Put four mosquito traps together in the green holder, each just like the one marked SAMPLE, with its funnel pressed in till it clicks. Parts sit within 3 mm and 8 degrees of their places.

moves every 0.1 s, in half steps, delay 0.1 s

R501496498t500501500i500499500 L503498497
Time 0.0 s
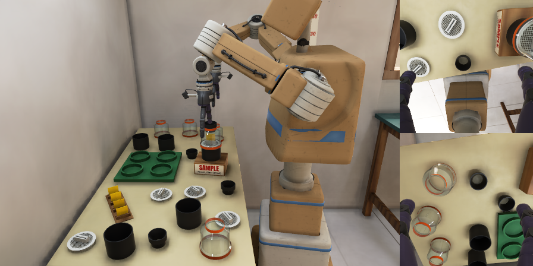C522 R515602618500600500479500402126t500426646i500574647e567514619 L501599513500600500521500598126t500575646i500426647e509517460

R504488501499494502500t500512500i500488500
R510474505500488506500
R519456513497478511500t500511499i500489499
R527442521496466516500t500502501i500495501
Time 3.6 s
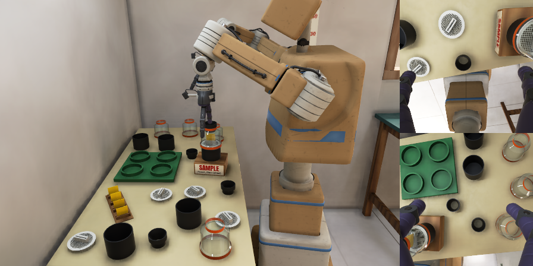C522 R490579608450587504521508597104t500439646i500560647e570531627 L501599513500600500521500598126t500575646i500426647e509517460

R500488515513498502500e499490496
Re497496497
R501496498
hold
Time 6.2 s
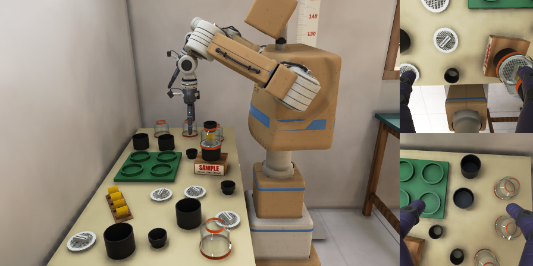C522 R460577617448585501503501600104t500439646i500560647e537527645 L487599522500600500505500600126t500575646i500426647e504517471

hold
hold
hold
R502502499 L503502497
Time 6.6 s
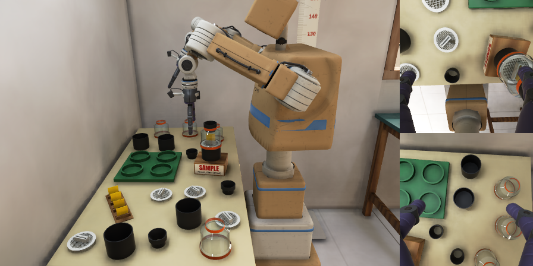C522 R460577617448585501503500600104t500439646i500560647e537527645 L487599522500600500505500600126t500575646i500426647e504517471

R503510497e498516499 L503512497e499516504
R503522497e498528499 L501524498e499530504
R503534497e496538499 L501534498e499540504
R501542498e496542501 L503542497e497544503
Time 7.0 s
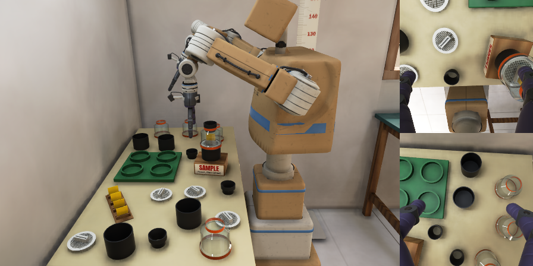C522 R460581617448585501503500600104t500439646i500560647e537530645 L487603522500600500505500600126t500575646i500426647e504520471

R501548498e496546501 L503548497e495548504
R503542497e498542501 L503542497e497546503
R503540497e498544501 L503542497e497546503
R503536497e496542499 L503538497e499542502
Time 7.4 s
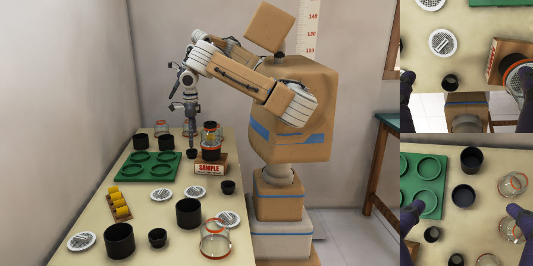C522 R460593617448585502503500600104t500439646i500560647e537541645 L487615522500600500505500600126t500575646i500426647e502532471

R501538498e496542499 L501538498e499544504
R501542498e496544499 L501542498e497548503
R501542498e496546501 L503542497e497548503
R504536499e496544501 L503540497e497544503
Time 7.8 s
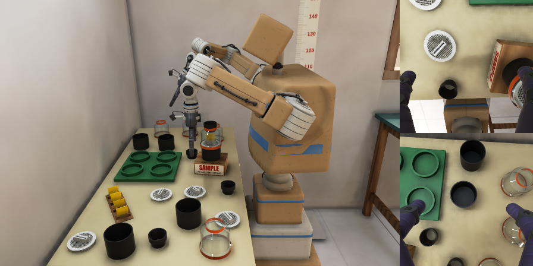C522 R460603617448585502503500600104t500439646i500560647e537551646 L487624522500600500505500600126t500575646i500426647e502542471

R504536499e496542501 L503538497e497544503
R503536497e496538499 L501536498e497542503
R503534497e496538499 L501536498e497540503
R501534498e496538499 L504534499e497540503
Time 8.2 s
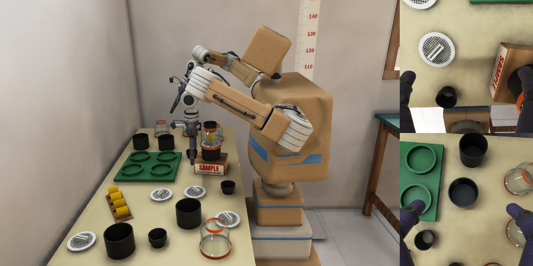C522 R460611617448585502504500600104t500439646i500560647e537560646 L487633522500600500505500600126t500575646i500426647e501551470

R501534498e496538499 L504534499e497542503
R503536497e496540499 L503538497e497544503
R503528497e496538499 L501532498e499540502
R503520497e496532499 L503522497e499532502
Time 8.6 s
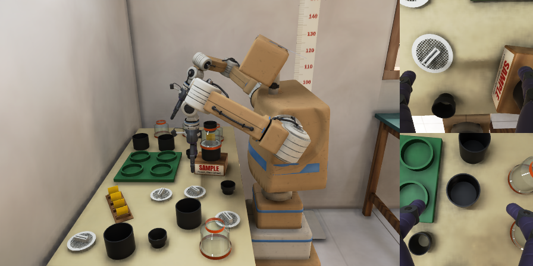C522 R460619617448585502503500600104t500439646i500560647e537566646 L487640522500600500505500600126t500575646i500426647e500557470

R501506498 L503506497e501516502
hold
hold
hold
hold
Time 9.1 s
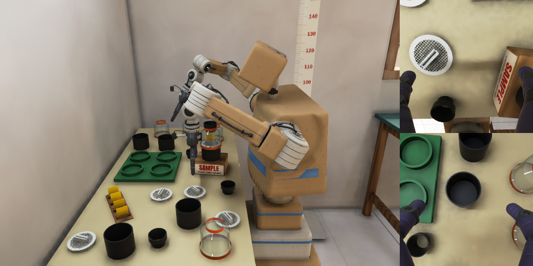C522 R460620617448585501503500600104t500439646i500560647e536570646 L487642522500600500505500600126t500575646i500426647e500561470

R497510497e500498500 L493498483501502504500t500498500i500503500
R491522497e498498499 L483498465502502508500t500488500i500512500e493490469
R482536497e493500496 L471496446503502510500t500488500i500512500
R476550497501498502500e486510496 L462494430502504512500t500489500i500510500
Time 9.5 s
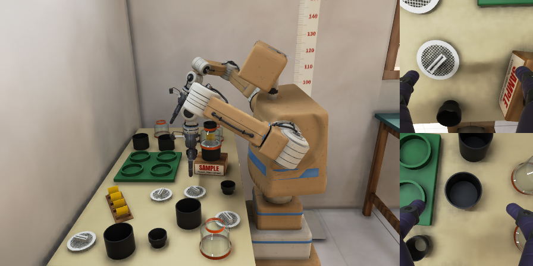C522 R457626616448586502503500600104t500439646i500560647e536569645 L483642515496600501507499600113t500565646i500436647e498560463

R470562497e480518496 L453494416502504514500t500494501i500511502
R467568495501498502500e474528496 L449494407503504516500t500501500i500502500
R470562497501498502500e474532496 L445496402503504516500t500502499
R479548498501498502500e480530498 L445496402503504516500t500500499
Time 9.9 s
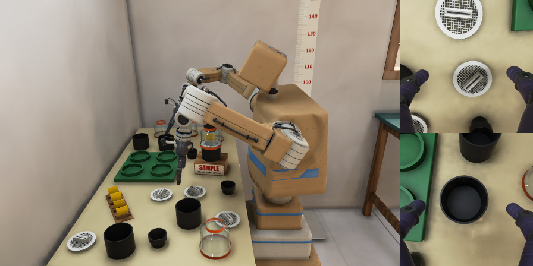C522 R450640616448585501502500600104t500439646i500560647e531574644 L471641496484599504510498599104t500562647i500442648e496558443

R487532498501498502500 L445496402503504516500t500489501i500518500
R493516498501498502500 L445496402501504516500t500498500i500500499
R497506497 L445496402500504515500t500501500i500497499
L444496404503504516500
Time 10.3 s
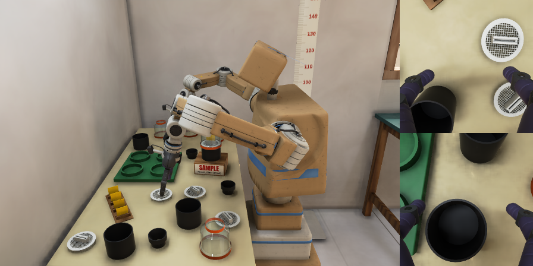C522 R447645616447585501501499600104t500439646i500560647e529577644 L459641475474596506514498599096t500558646i500446647e499560423

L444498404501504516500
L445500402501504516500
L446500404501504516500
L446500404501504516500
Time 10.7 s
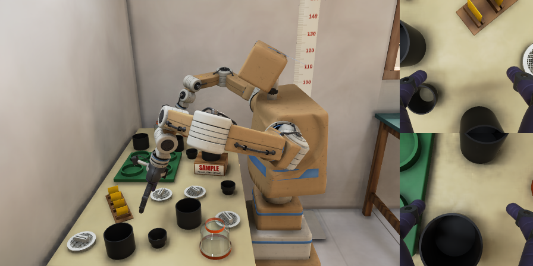C522 R447645616447585501501499600104t500439646i500560647e529577644 L446641454463592508517498598103t500560646i500441646e504565407

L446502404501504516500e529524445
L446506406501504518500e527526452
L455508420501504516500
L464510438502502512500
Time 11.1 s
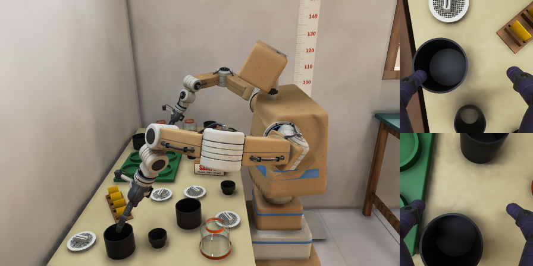C522 R447645616447585501501499600104t500439646i500560647e529577644 L434643434453588511521499598103t500560646i500441646e511570396

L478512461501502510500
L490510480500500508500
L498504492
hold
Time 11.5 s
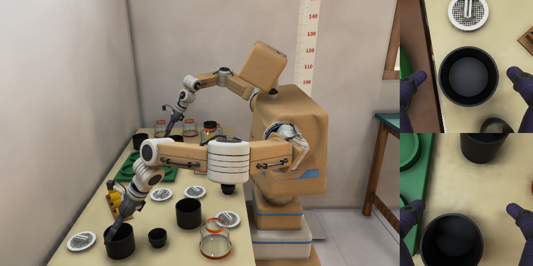C522 R447645616447585501501499600104t500439646i500560647e529577644 L431645428449585511521500598103t500560646i500441646e513574393

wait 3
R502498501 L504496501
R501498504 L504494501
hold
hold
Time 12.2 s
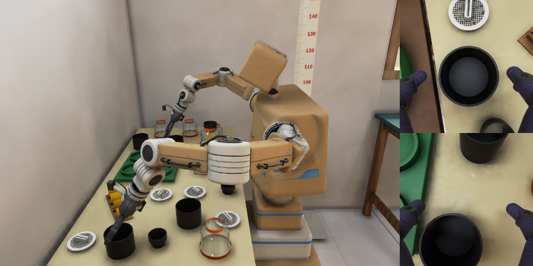C522 R447645616447585501501499600104t500439646i500560647e529577644 L431645429448585511521500598103t500560646i500441646e513573392

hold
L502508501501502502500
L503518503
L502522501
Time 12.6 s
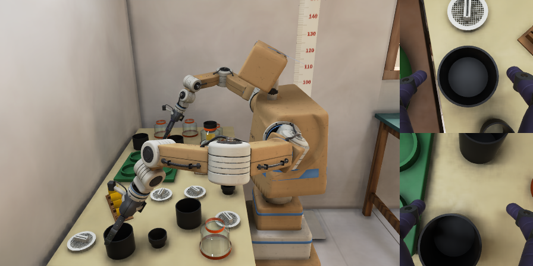C522 R447645616447585501501499600104t500439646i500560647e529577644 L431647429448585512522500598103t500560646i500441646e513575392

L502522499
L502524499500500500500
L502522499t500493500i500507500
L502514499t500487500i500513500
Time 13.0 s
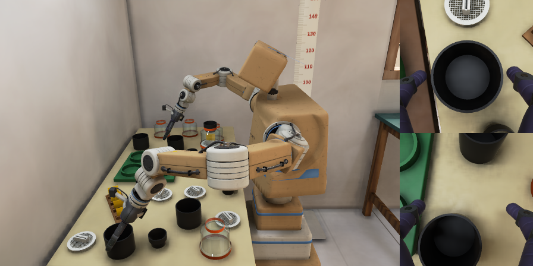C522 R447645616447585501501499600104t500439646i500560647e529577644 L431652429448585512522500598103t500560646i500441646e512577392

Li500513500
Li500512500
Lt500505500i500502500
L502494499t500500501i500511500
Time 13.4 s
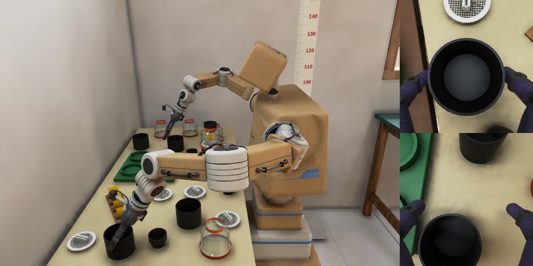C522 R447645616447585501501499600104t500439646i500560647e529577644 L431653429448585512522500598084t500551646i500451646e512578392

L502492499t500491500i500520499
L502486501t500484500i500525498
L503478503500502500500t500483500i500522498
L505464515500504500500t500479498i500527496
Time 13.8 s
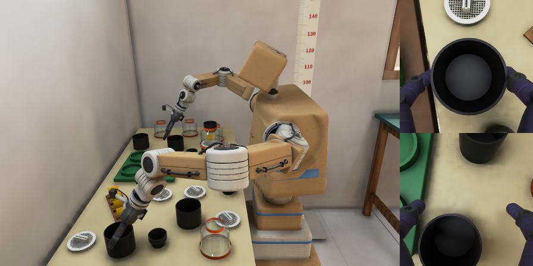C522 R447645616447585501501499600104t500439646i500560647e529577644 L431651429448585512522500597081t500552647i500454646e512577392

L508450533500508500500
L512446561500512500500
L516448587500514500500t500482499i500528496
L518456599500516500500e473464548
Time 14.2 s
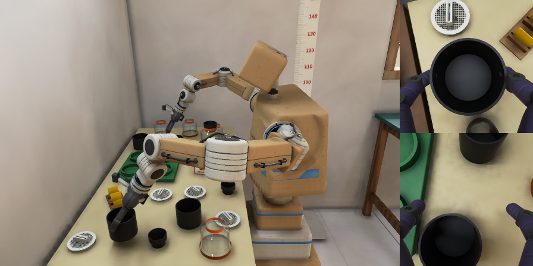C522 R447645616447585501501499600104t500439646i500560647e529577644 L433640442449584516530500595080t500551646i500454646e510571396

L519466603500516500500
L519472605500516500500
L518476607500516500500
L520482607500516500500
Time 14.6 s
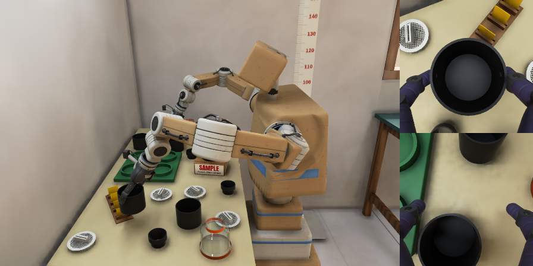C522 R447645616447585501501499600104t500439646i500560647e529577644 L436635465451585522541500591081t500551646i500454646e504565408

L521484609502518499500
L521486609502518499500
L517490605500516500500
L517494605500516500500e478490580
